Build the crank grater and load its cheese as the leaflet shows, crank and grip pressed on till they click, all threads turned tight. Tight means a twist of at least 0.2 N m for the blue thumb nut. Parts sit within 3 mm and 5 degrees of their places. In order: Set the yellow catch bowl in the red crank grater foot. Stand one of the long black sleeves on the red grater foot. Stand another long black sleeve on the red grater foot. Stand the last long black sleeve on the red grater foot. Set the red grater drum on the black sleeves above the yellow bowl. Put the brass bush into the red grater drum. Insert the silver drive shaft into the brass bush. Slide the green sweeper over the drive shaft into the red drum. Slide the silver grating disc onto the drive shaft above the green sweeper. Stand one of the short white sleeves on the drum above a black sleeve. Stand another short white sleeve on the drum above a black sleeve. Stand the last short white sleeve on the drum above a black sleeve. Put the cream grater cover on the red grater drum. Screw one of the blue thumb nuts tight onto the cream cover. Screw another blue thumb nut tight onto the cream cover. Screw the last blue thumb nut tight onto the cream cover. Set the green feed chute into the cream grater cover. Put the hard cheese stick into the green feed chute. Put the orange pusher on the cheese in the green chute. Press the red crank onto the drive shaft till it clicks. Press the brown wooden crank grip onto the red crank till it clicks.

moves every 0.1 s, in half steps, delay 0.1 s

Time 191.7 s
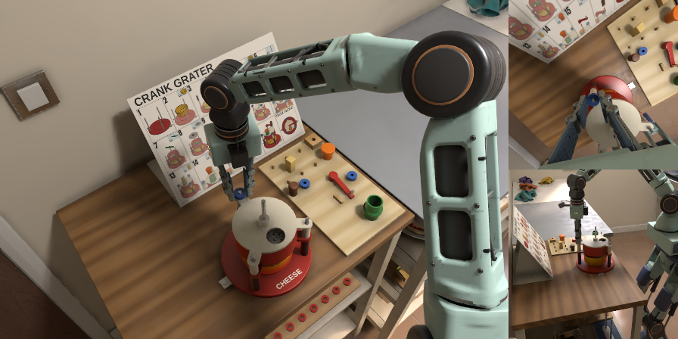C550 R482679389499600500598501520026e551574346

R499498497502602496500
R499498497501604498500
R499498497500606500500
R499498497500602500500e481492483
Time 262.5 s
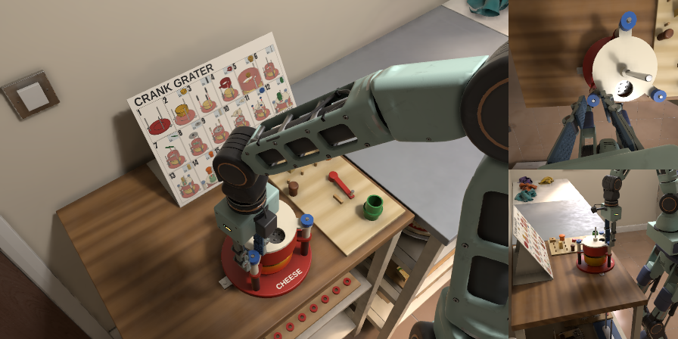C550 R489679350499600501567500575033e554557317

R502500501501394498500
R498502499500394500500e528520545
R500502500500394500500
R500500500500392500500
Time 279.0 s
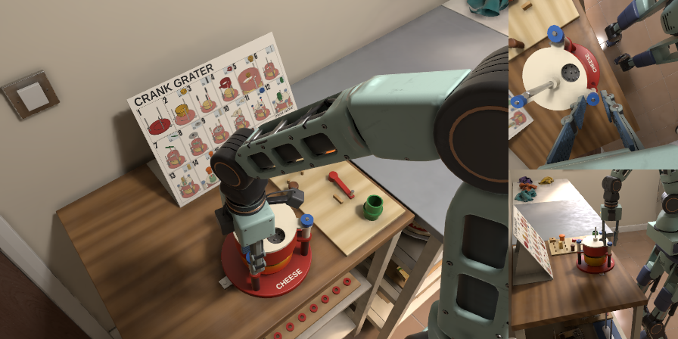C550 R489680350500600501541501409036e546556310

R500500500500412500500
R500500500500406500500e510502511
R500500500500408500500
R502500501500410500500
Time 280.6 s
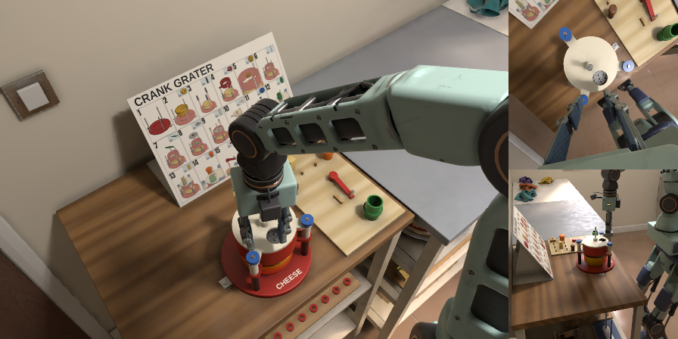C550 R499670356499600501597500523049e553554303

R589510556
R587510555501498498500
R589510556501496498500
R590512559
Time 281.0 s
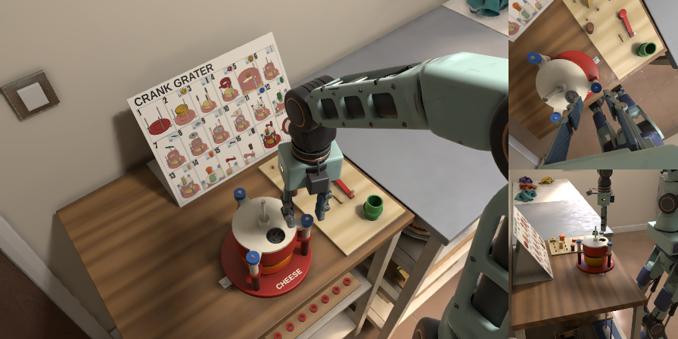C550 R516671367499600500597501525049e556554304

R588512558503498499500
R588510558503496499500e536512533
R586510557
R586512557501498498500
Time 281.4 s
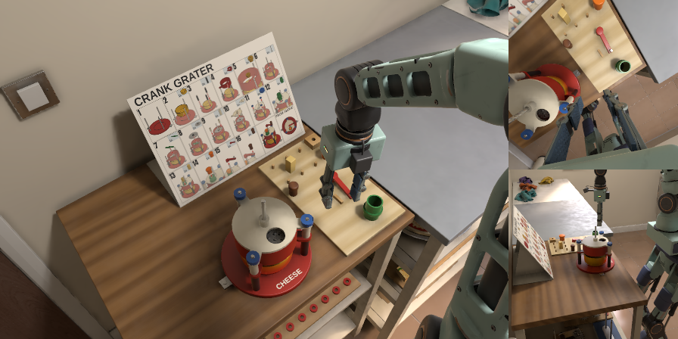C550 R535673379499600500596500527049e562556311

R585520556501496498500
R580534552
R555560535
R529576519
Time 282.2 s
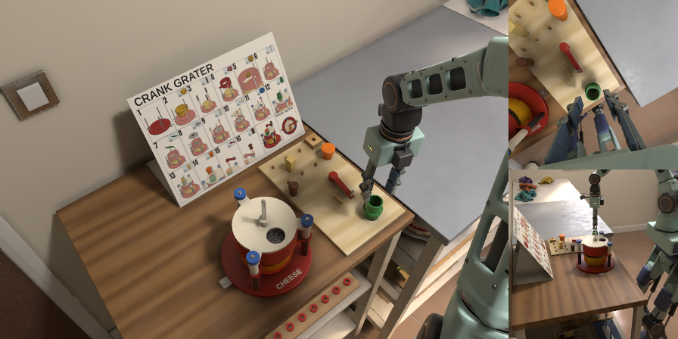C550 R560692396500600500595500530049e575565330

R498506499
R500502500500498500500
hold
hold
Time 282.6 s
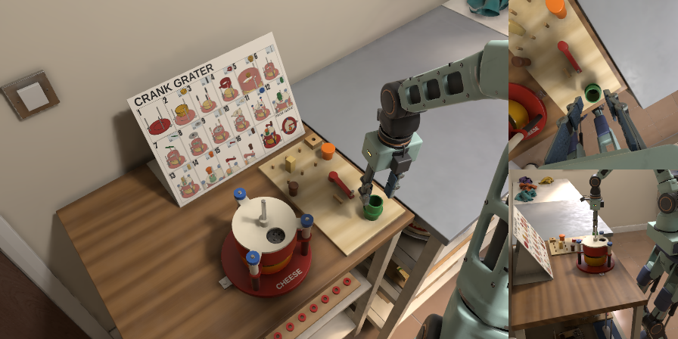C550 R560694396500600501595500530049e575566331

R498520499e508510512
R498538499e511516524
R500540500
R499526502
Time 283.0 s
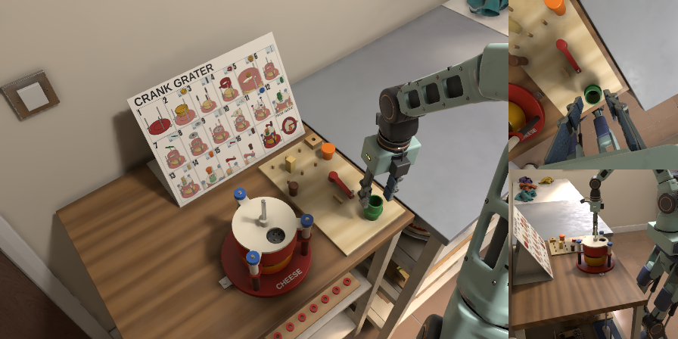C550 R560699396500600501595500530049e577568334

R498518499
R500510500
hold
hold
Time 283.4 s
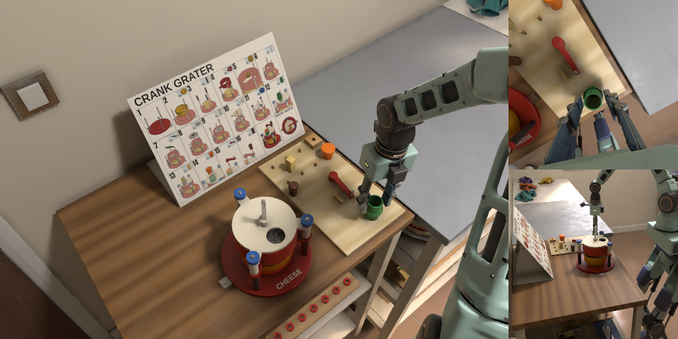C550 R560703396500600501595500531049e577570337

R500500500500500500482
hold
hold
hold
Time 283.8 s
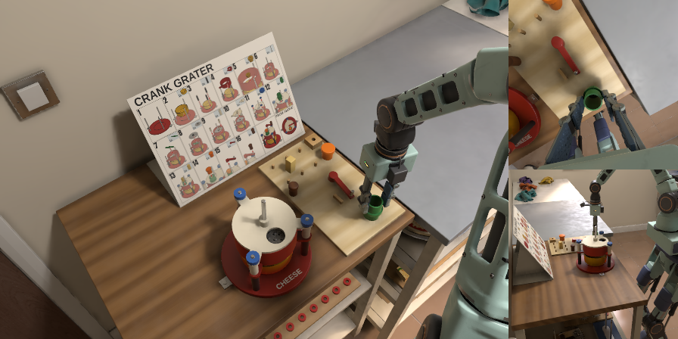C550 R560703396500600501595500531043e577570337

hold
hold
R500500500500500500494
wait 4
R500466500
R499432502
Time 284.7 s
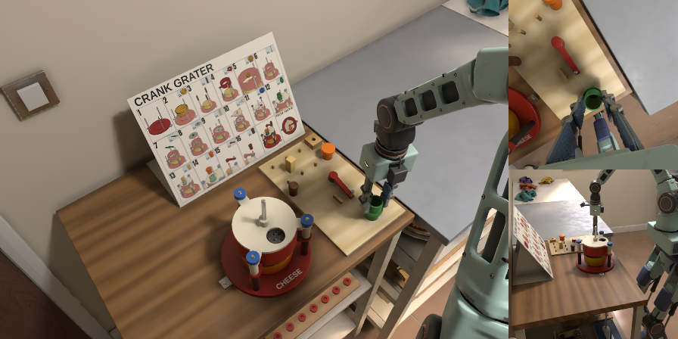C550 R560702396500600500595500531036e577570337

R498410499
R494406498
R481408489
R461418479
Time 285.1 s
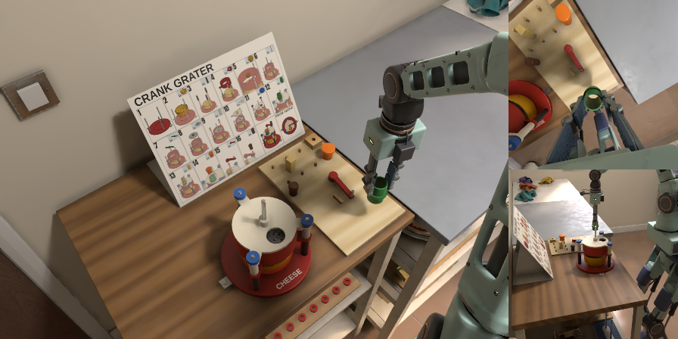C550 R560685396500600501595500530036e574563326

R440440467
R424460458500502500500
R415472454
R413476454
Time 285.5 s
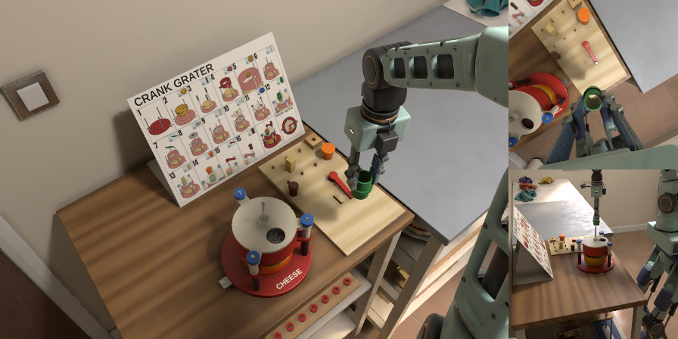C550 R545671388501600502596499530036e566557314

R415476454497500501500
R417476455
R415476454
R414476452499502502500
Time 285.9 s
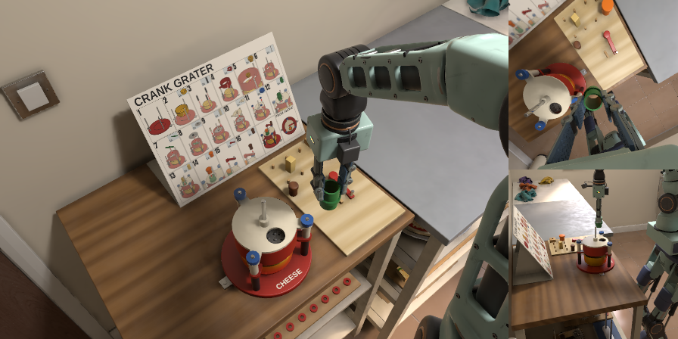C550 R529666379500600501596499530036e559554307

R415476454
R417480455
R424498458
R435518465e500506524
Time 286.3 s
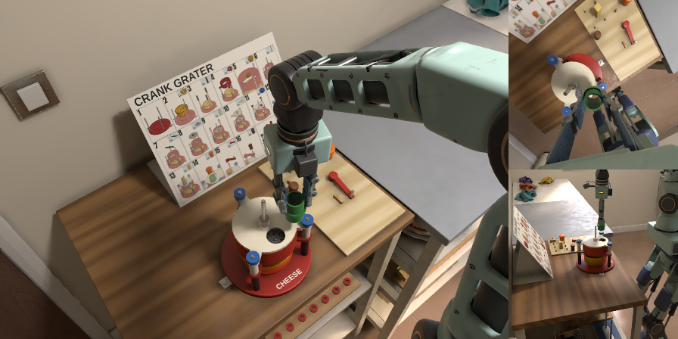C550 R511661368500600501596500529036e554553302

R461530479
R485530494499502502500
R496522498
R500514500500500500500
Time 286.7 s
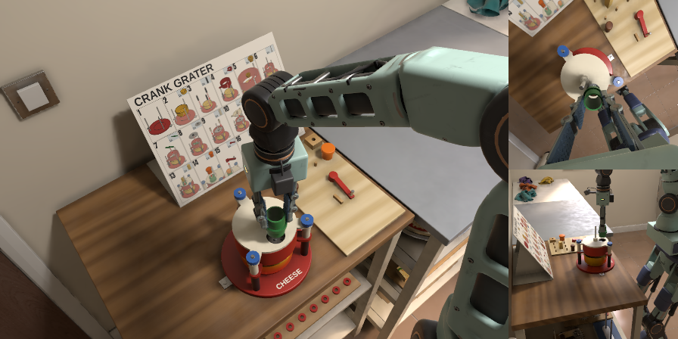C550 R501667363500600500596500528036e554554307

R500506500
R500502500
hold
hold
R500510500
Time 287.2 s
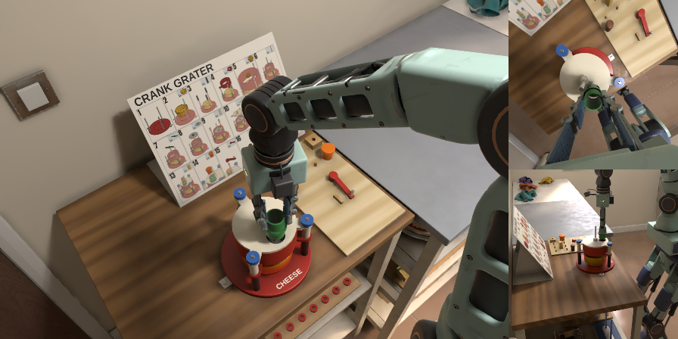C550 R501668363500600500596500528036e554555308

R500518500
R500518500
R502510501
R500508500
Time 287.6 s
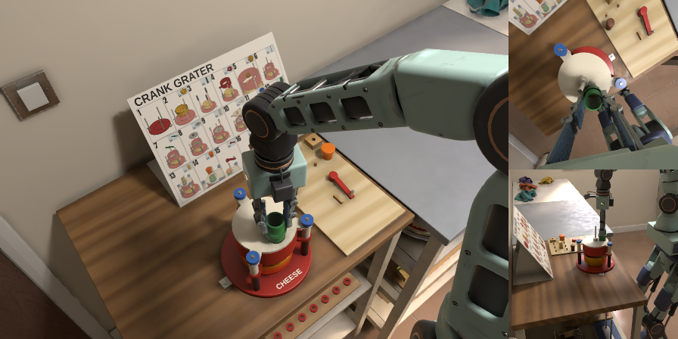C550 R501671363500600500596500528036e554555310

R500508500
hold
hold
hold
R500510500
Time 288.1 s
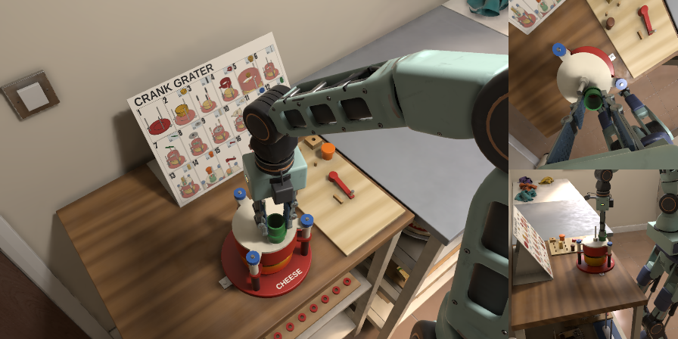C550 R501672363500600500596500528036e555556311

R501520498
R500520500
R500514500
R500508500
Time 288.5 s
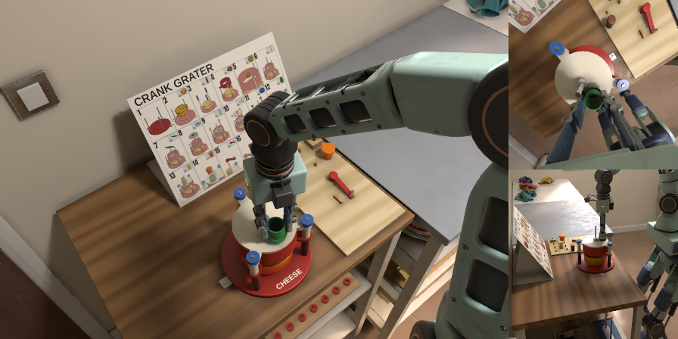C550 R501675363500600500596500528036e555556313

R500506500
hold
hold
hold
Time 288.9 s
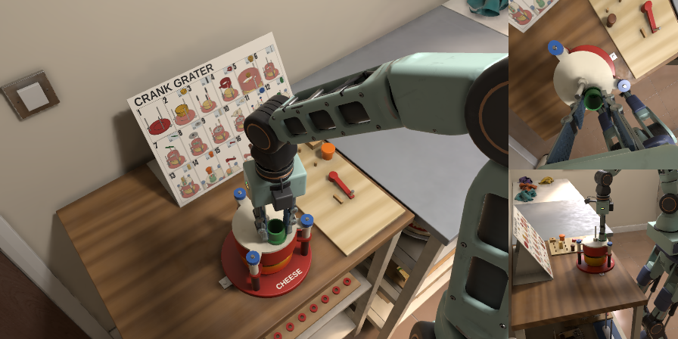C550 R501677363500600500596500528036e554557315

R500500500500500500511
hold
hold
hold
hold
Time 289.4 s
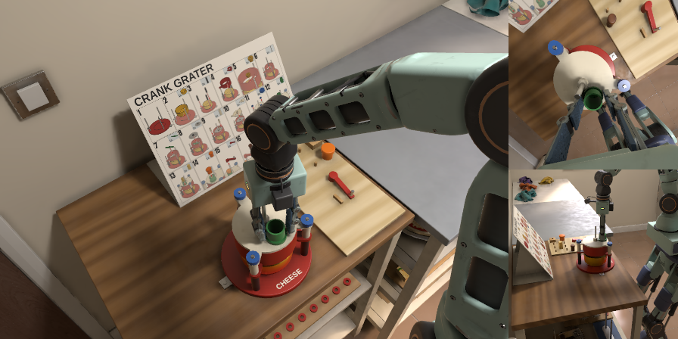C550 R501677363500600500596500528048e554557315

hold
R500468500
R500432500
R500408500
R500408504500498500484
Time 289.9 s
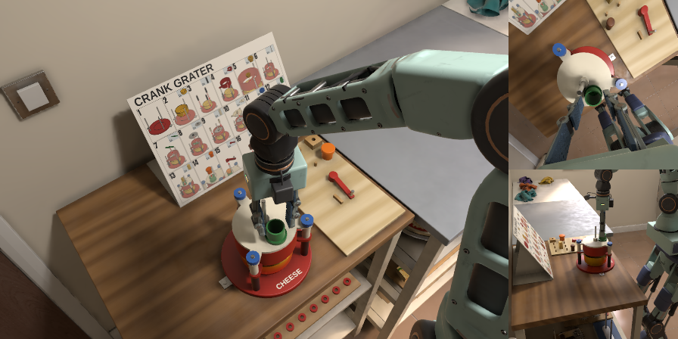C550 R501670363500600501596500528048e554555309

R502420525500496500500
R508442547498492499500
R513488571498486499500
R516532583500484500500
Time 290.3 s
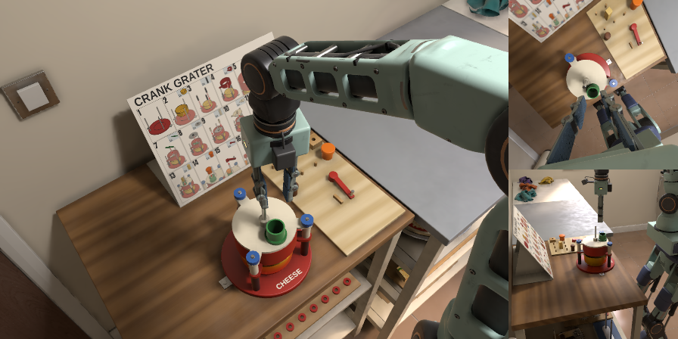C550 R501654367499600501595500530035e554554303

R515554587500484500500e525532603
R513554584500484500500
R513554584500484500500
R513556584503482499500
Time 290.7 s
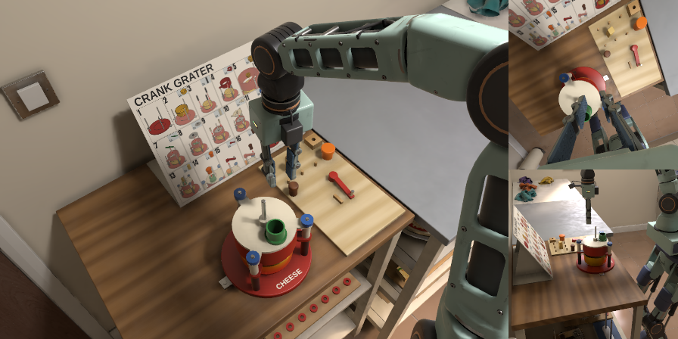C550 R505661386500600500591500542032e558560324

R515556585503482499500
R515554585502484501500
R515554587502484501500
R513554584504484502500
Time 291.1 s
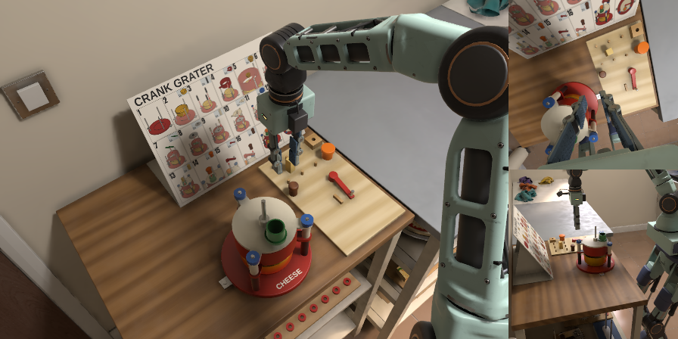C550 R508673405500600500584500554032e560571342

R512554582504484502500
R514554583502484501500
R513556575502484501500e499568556
R510556563503486499500e499564548
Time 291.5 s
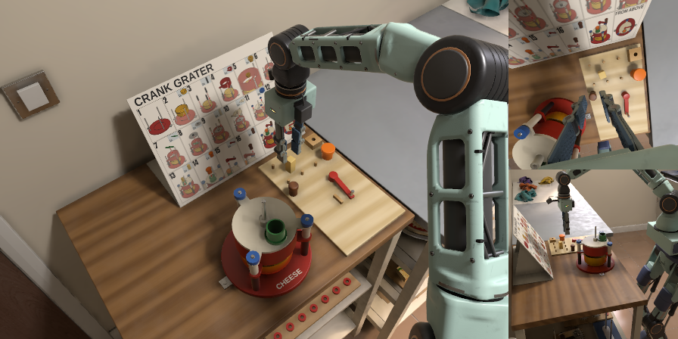C550 R511685423500600500577500563032e560584356

R506546542503492499500e497544532
R502534520
R501522507
R499512502502500501500
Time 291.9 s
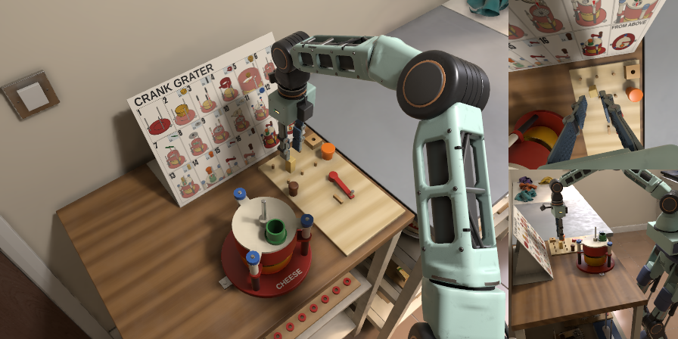C550 R513695432500600500573500568032e559595364

hold
R500502500
hold
hold
R499514497500498500500
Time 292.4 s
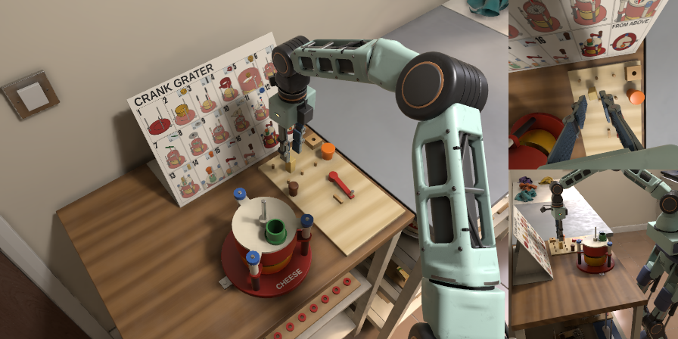C550 R513697433500600501573500568032e559596364

R499526497
R499526497500498500500
R500516500
R500506500
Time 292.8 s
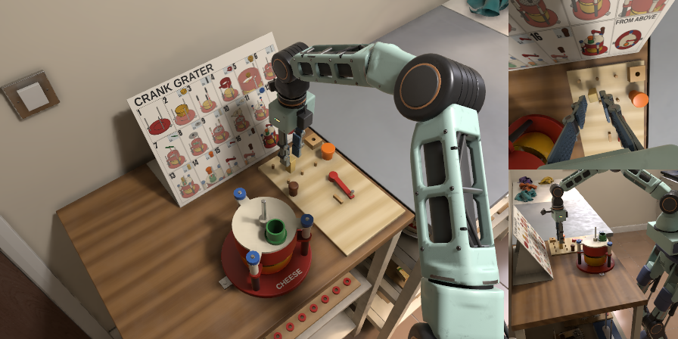C550 R513701432500600501572500569032e559597365

hold
R500500500500500500485
hold
hold
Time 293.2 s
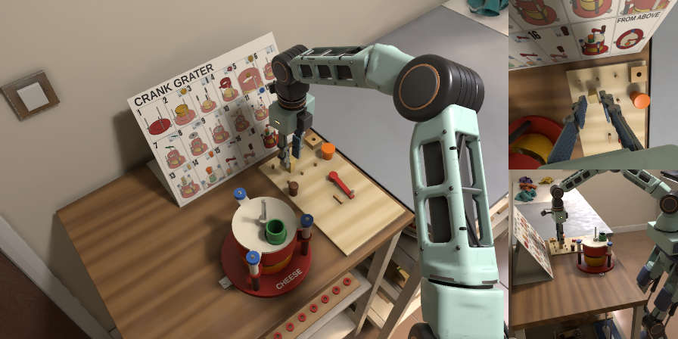C550 R513702432500600501572500569032e559597365

hold
hold
hold
R497468486
R496438470
